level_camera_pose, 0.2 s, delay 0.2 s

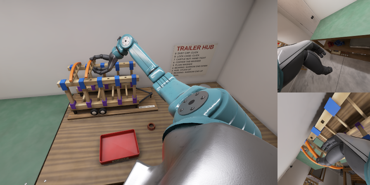R -239 297 604, -100 1 -4, 1 100 -3, 35, tips 15 20 124, 21 69 125, 4 71 125. L -553 328 -207, 0 100 -1, 87 0 -50, 50, tips 15 -14 124, 22 -80 125, 4 -79 126. Base. Head -60 39. Camera 570, 0 63 78, 100 0 0
R440574401400501496501600497035t500500500i500500500m500500500 L362582198500600499587500450050t500500500i500500500m500500500 B500500500 E500500

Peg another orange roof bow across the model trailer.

R441575403401503490503600497019t501515497i500491498m500494498 Lt500501500m500499500
